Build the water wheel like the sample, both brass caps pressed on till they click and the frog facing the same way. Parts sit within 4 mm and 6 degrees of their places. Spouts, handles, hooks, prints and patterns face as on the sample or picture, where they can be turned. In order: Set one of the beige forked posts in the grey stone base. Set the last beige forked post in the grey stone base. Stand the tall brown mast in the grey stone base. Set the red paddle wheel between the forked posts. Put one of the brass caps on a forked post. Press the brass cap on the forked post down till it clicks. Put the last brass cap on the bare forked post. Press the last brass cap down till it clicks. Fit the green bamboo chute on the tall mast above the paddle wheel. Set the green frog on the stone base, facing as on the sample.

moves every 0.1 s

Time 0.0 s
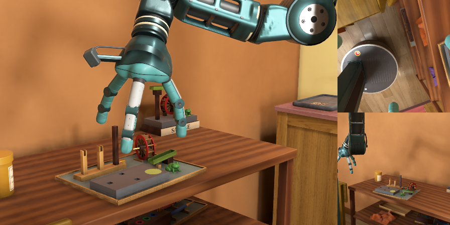C512 R486548449486599505512496599147t500416653i573542653m427542653e561502470

hold
R499499503501497502500t500506500i495497500m505497500
R498497507502494505500t500512500i490494500m510494500
R498495512504490508500t500511500i490494500m510494500
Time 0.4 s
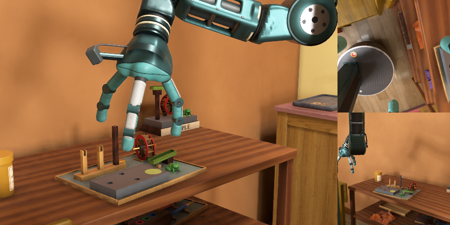C512 R485547451481598506507495600134t500425653i565538653m435538653e561502470

R497493515506487510500t500509500i491495500m509495500
R496493517507485512500t500506500i491495500m509495500
R496493517508485512500t500505500i491495500m509495500
R496493517509485511500t500505500i491495500m509495500
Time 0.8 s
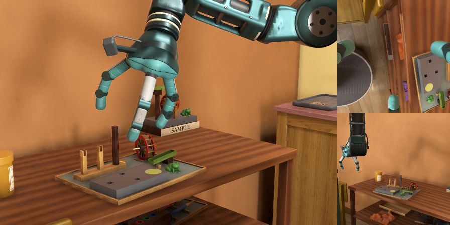C512 R483544458464593511488484598112t500433653i555532653m445532653e566503471

R496492517509485510500t500507500i491495500m509495500
R496493518510485510500t500508500i491495500m509495500
R496493518511486510500t500508500i490494500m510494500
R495492518511486510500t500508500i490494500m510494500
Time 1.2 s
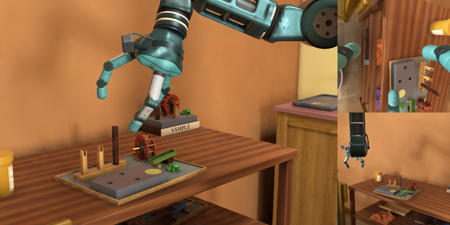C512 R481541466448584514471467590090t500442653i544525653m456525653e569503472

R495492518512487509500t500508500i490494500m510494500
R495493518512487508500t500508500i490494500m510494500
R495493519513487508500t500508500i489494500m511494500
R495492520514486508500t500511500i489494500m511494500
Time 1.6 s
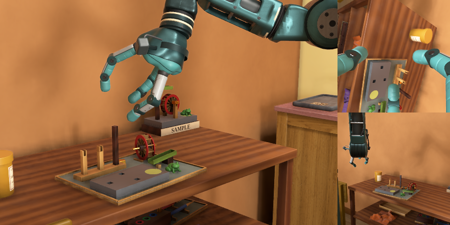C512 R478537473436575517460449576064t500452653i532519653m468519653e571504472

R495492519514487507500t500512500i489493500m511493500
R494492520515487506500t500513500i489493500m511493500
R494492520515488505500t500513499i494497499m506497499
R494491520516488504500t500513499i494497499m506497499
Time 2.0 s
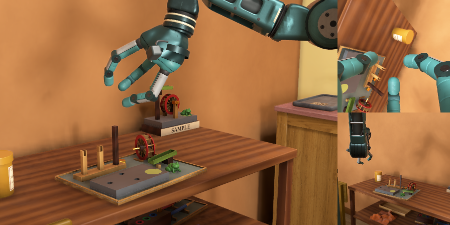C512 R476534482427565519453431555037t500468653i521512653m479512653e572504472

R494490521516488503500t500513500
R493490522516488501500t500503499i493496498m507496498
R493491522516488500500t500511495i481489491m519489491
R493491521516488499500t500503500i500500501m500500501
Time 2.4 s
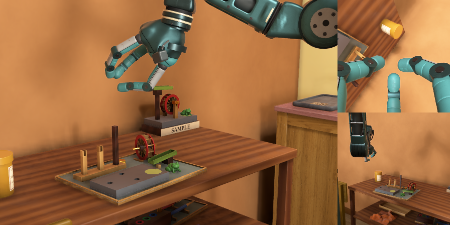C512 R473530491422560519446421529011t500480650i510505648m490505648e570504473

R493490522517488498500t500508498i494497497m506497497
R493490522516488497500t500496503i510506505m490506505
R493490522516488495500t500498502
R493490522515488494500t500497502i507504503m493504503
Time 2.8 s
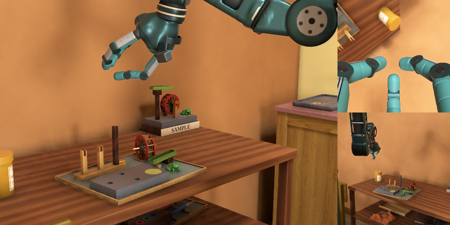C512 R470526500422559519439420500023t500479652i517510652m483510652e565503475

R493490522515488493500
R493490522514488492500
R493490521513488490500
R493490521513488490500
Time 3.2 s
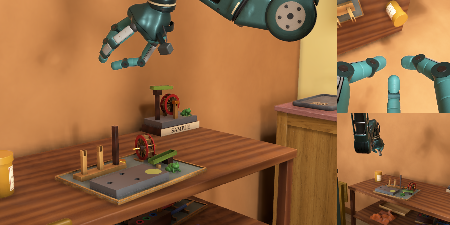C512 R467522509426565517433431474025t500479653i518511653m482511653e557501478

R493490520512488489500
R493490520511488488500
R493490520510488488500
R493491519509487487500
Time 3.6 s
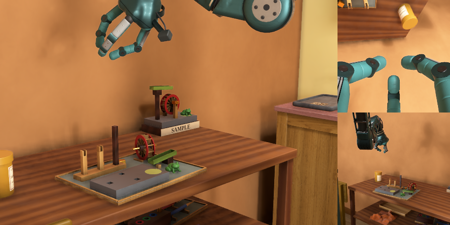C512 R465518517435574515429448453025t500479653i518511653m482511653e547497482

R493491519508487487500
R493491519508487487500
R494492518507487486500
R494491517506486486500
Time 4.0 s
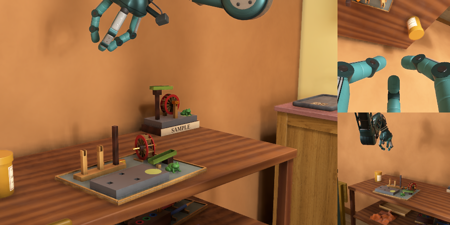C512 R463515525448585512431468435025t500479653i518511653m482511653e537491486

R494491518505486486500
R494492518505486486500
R493492517504486486500
R493491517503486486500
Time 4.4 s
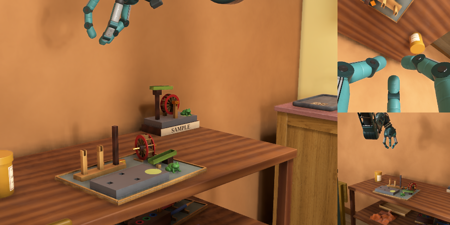C512 R460512532464593508442485420025t500479653i518511653m482511653e528483491

R493491517502486486500
R494492516501486486500
R494492517501485486500
R494492517500485486500
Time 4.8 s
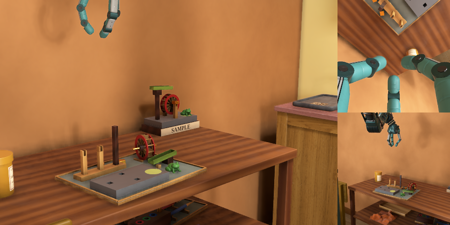C512 R458508539483598504458496409025t500479653i518511653m482511653e520474496

R494493516499485486500
R494493514499487488500
R495494512499489490500
R497496508499493494500
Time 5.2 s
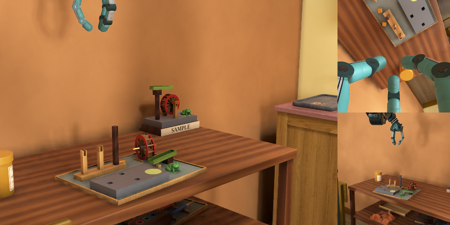C512 R457506544499600500474500403025t500479653i518511653m482511653e513462501

R499498504
hold
hold
R500500500500500500500
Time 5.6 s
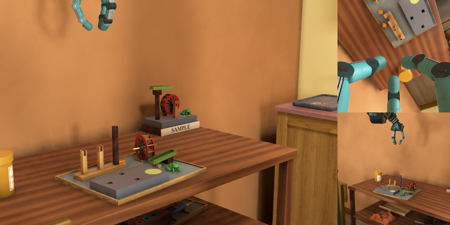C512 R457506545500600500475500403025t500479653i518511653m482511653e512460502

R500502500
R500505500e500504500
R500509500e500510500
R500513500e500515500
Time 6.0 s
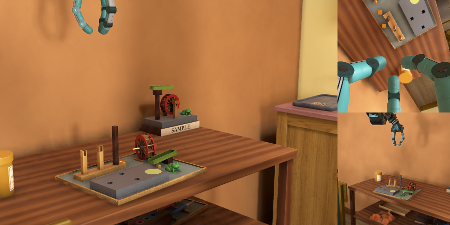C512 R457508545500600500475500403025t500479653i518511653m482511653e512462502

R500517500e500518500
R500522500e500520500
R500526500e500522499
R500525500e500522500
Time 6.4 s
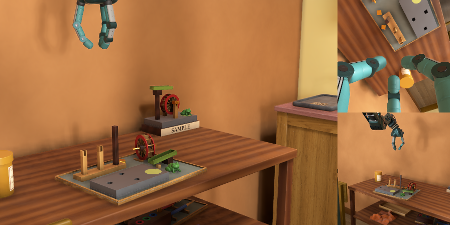C512 R456518545500600500475500403025t500479653i518511653m482511653e512470501

R500524500e500522500
R500522500e500522500
R500521500e500522500
R500521500e500522500
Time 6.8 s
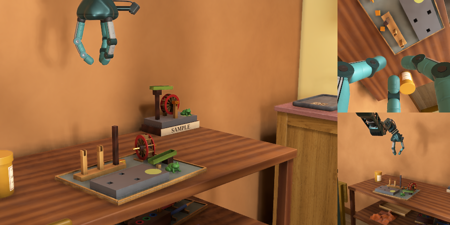C512 R456527545500600500475500403025t500479653i518511653m482511653e512479501

R500522500e500522500
R500521500e500522500
R500522500e500522500
R500521500e500522500
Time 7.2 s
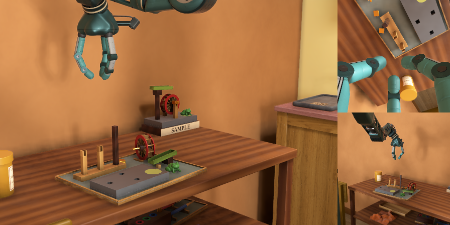C512 R456536545500600500475500403025t500479653i518511653m482511653e512488501

R500522500e500523500
R500523500e500523500
R500524500e500524500
R500523500e500524500
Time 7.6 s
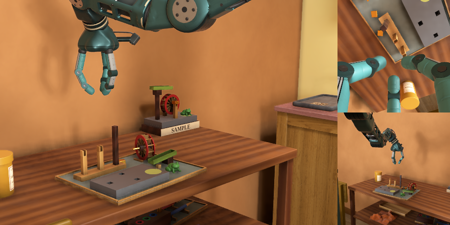C512 R456546545500600500475500403025t500479653i518511653m482511653e512497501

R500523500e500524500
R500523500e500524500
R501523500e500524500
R501522500e500523500
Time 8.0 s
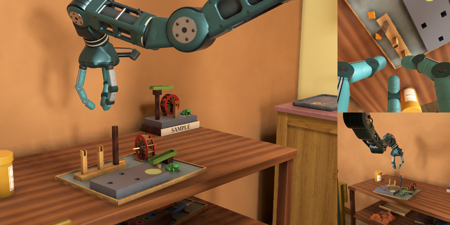C512 R457556545500600500475500403025t500479653i518511653m482511653e512507501

R500523500e500522500
R500522500e500522500
R500521500e500522500
R500522500e500522500
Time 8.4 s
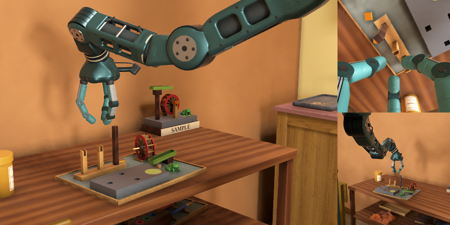C512 R456565545500600500475500403025t500479653i518511653m482511653e512517501

R500523500e500522500
R500520500e500521500
R500516500e499520500
R500512500e499517500
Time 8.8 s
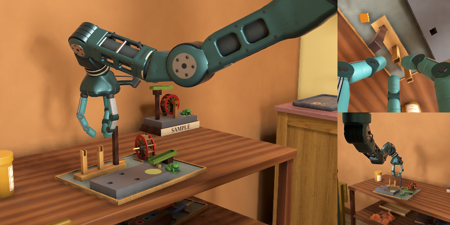C512 R456573545500600500475500403025t500479653i518511653m482511653e512525501

R500507500e500511500
hold
hold
hold
hold
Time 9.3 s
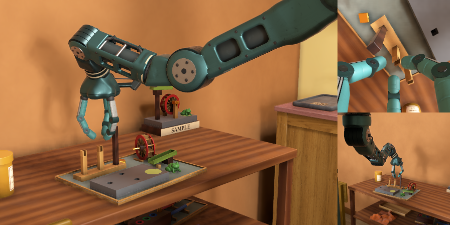C512 R456573545500600500475500403025t500479653i518511653m482511653e512528502

R499509497500497500500
R498516495499495500500
R498522496499495500500
R499524498
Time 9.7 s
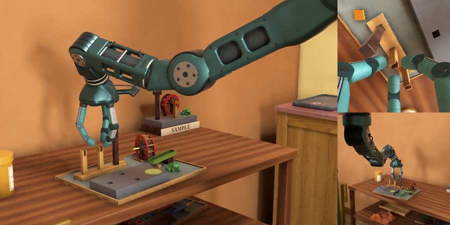C512 R456579543500600499480499402025t500479653i518511653m482511653e512530501

R500522499
R500515500
R500507500
hold
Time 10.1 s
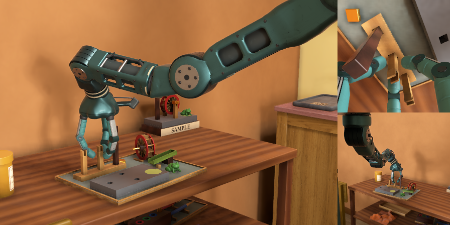C512 R456586543500600499481499402025t500479653i518511653m482511653e513531500

hold
Rt500503500i497498500m503498500
Rt500505500i495497500m505497500
Rt500505500
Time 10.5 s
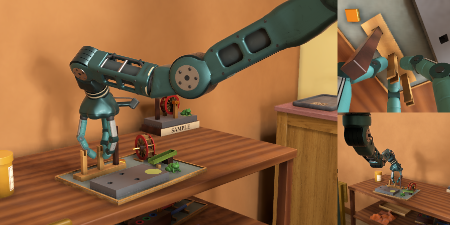C512 R456586543500600499481499402018t500482653i515509653m485509653e513531500

Rt500505500i495497500m505497500
Rt500504498i495497497m505497497
Rt500511495i486492492m514492492
Rt500517491i480489487m521488486
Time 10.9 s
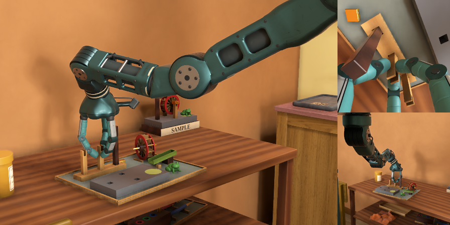C512 R456586543500600499481499402009t500486652i509505650m488507652e513531500

hold
Rt500511494i489494493m515491491
Rt500510495i491495495m514492492
Rm513492492
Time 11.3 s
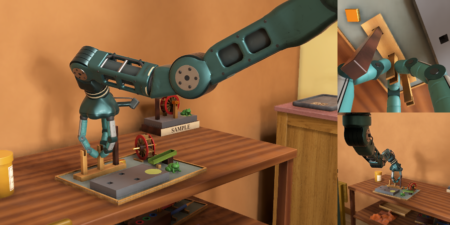C512 R456586543500600499481499402008t500486652i509505650m488507651e513531500

R500499500m513492493
R500495500
R500489501t500510495i492495495m512492493
R499484501m512492493
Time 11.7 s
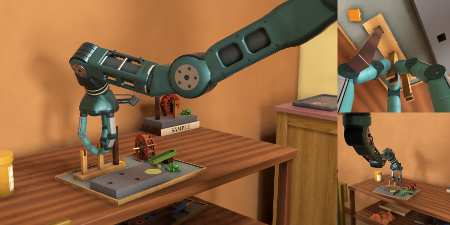C512 R456583543500600499481499402008t500486652i509505650m488507652e513531500

R497480501500500501500m512492493
R493477501501500502500t500509496m512492493
R490476501501501503500
R494480497501501503500i493496496m511492493
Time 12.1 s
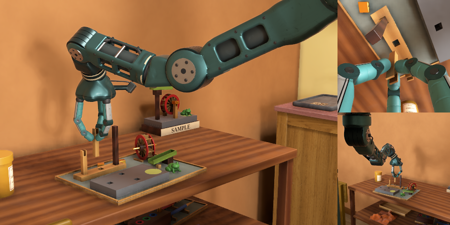C512 R453573544497600500480500402008t500486652i509505650m488507652e511528501

R503486491501501503500t500509495m511492493
R516494484501501504500m511492493
R526499479501501505500m510492493
R536505474501501505500t500510495i491495495m512491492
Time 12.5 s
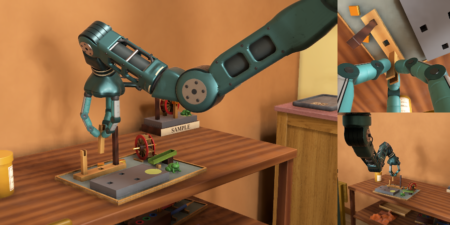C512 R460571537490599502479500402008t500486652i509505650m488507652e516538497

R540510472501501505500t500513493i488493492m515489490
R537515475501501505500t500515492i485491490m518487488
R529518481501502505500m518487487
R517518489t500516491m519487487
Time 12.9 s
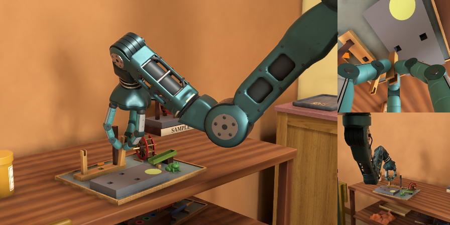C512 R473577527483598504477500403007t500487651i508505650m489507651e531554489

R507515495500500501500t500511495i492495495m512490492
R502509499i492495495m512490492
Rm512490492
R500500500m512490492
Rm512490492
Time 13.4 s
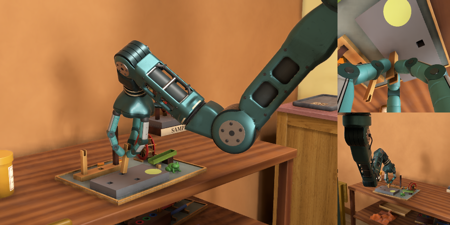C512 R474580527482598504477500403008t500486652i509505650m489507651e534557488

R500500500500500501500m511490493
R499500500499500504500t499510495i492495496m511490493
R498501500498499507500i493495496m511490493
R498502500499499506500i493495496m511490493
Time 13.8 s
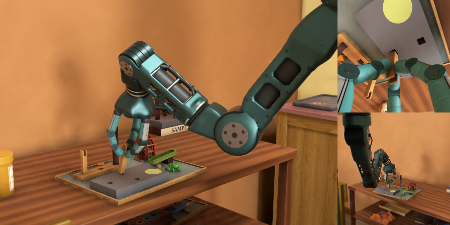C512 R473581527476597503478497403008t500486652i509505650m488507652e536558488

R499502501m511490493
R500502500i493495496m510490493
R500502500i493495496m510490493
R501501500i493496496m510490493
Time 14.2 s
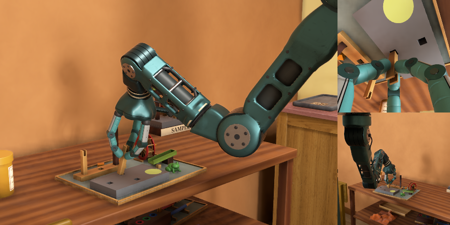C512 R473581527475597503478497402008t500486652i509505650m488507652e537559488

R503500500i494496496m510490493
R504501500i494496496m510490493
R503501500t499510495i494496496m510490493
R502501501t499510495i494496496m510490493
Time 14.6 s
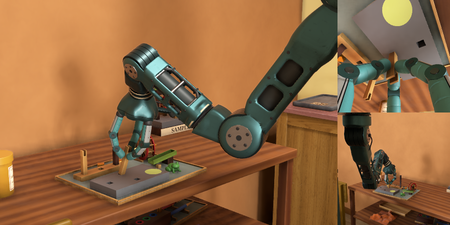C512 R474581527475597503478497402008t500486652i509505650m488507652e538559488

R500501501500500499500t499510495i493495496m511490493
R497502500500500495500i493495496m511489492
R494502499500500491500t499511494i493495496m511489492
R493502499500500489500t499511494i492495495m511489492
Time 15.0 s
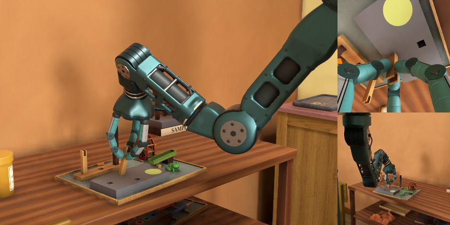C512 R473582527483598503478499403008t500486652i509505650m489507651e535557488

R492503499501500488500t499513493i490493494m513487491
R492505499501500488500t499515492i486491492m516486489
R493506499500500489500t499517490i485490490m519484486
R496505499500500493500t499517490i485490490m519484486
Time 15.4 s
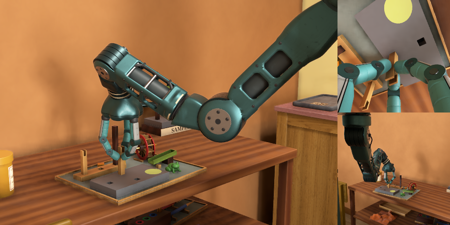C512 R471582527498600504478503403007t500487651i508505650m489507651e527551489

R498504500t499517490i486491490m518484486
R500504500t499517490i486491490m519484486
Rt499517491i485491491m519484486
Rt499518490i485490490m520483485
R500508500t499518490m520483485
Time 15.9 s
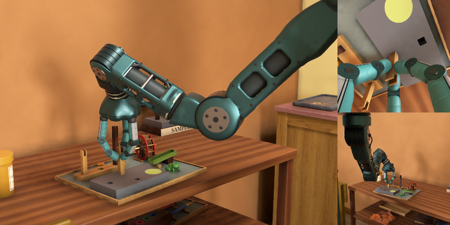C512 R470582527499600504478504403006t500487651i508505650m489507651e526550489

R500511500t499518490m520483485
R501514499t499518490i485491490m520483485
R502516499499500499500t499518490i486491491m520483485
R502518499t499518490i486491491m520483485
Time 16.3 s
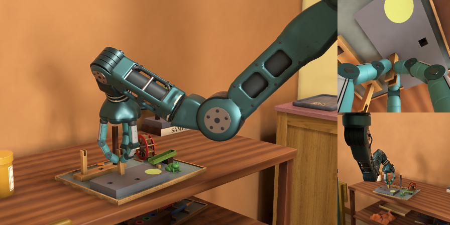C512 R470584527498600505478504403006t500487651i508504649m489507651e526551488

R502517499t499518490i486491491m520483485
R502514499t500517491i482490487
R501514499
R501514499t500518490i481489487m523487484
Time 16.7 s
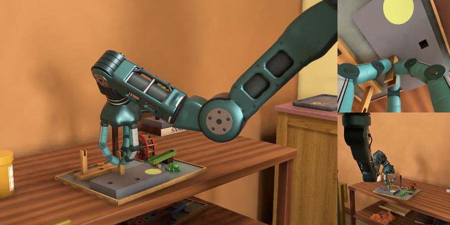C512 R471586527498600505478504403005t500487651i507504648m489506651e527551488

hold
Rt500519489i481489486m525486483
R500509500
R500506500
R499503500t500520489i480489486m525486482
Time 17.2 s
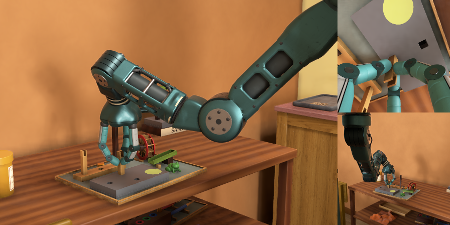C512 R471586527498600504478504403005t500487651i507504648m489506651e527551488

R499501500t500515492i485491490m520489488
R499501500t500505498i494497497m507496497
Rt500499500i500500499m499500500
Ri501500500
Rt500499499i501501499m499501499
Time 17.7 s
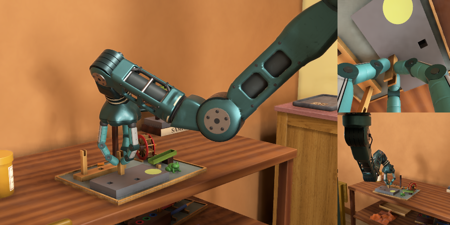C512 R471585527499600504478504403009t500485652i508505649m487507651e526551489

Rt500498499i502501499m499501499
Rt500496500i503502500m497502500
Rt500496500i503502500m497502500
hold
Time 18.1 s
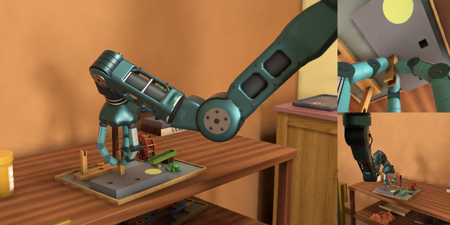C512 R470586527499600504478503403015t500481651i511506648m485509651e526551489

Ri504502502m498501501
Rt500498501i505503503m498501501
Ri506503503m497501501
Ri505503502m498501501
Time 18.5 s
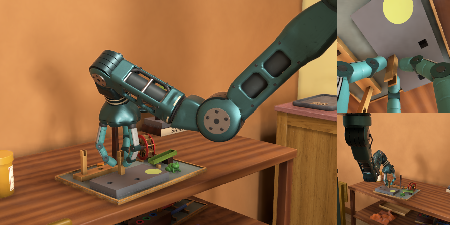C512 R470586527499600504478503403022t500479652i516509651m483510652e526551489

Rm498501501
Ri502501501
R501499500
R500492500t500499500
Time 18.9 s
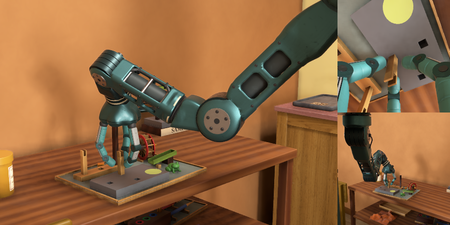C512 R471585526499600504478503403026t500479652i519511652m481511652e526551489

R500485500
R499476500500498500500t500503499i496498498m505497498
R498473500500496500500t500501500i499500500m501500500
R488474504499492500500t500503499i496498498m504498498
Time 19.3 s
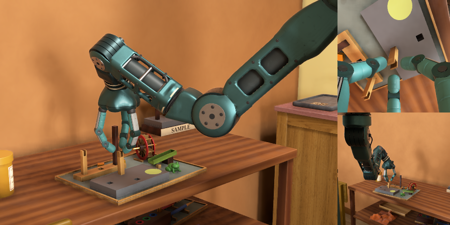C512 R470576527499600504482503402023t500480652i517510651m483510652e524549489

R478481507499487499500t500499501i501501501m498501501
R468488510499483499500
R463495511498481500500
R462501512498481500500
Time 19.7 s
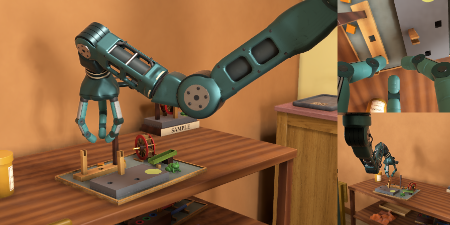C512 R456571531500600501506501400025t500479653i518510652m482510652e517540493

R466507511499482500500
R475511508499485501500
R485513505499490501500
R494509502500495501500
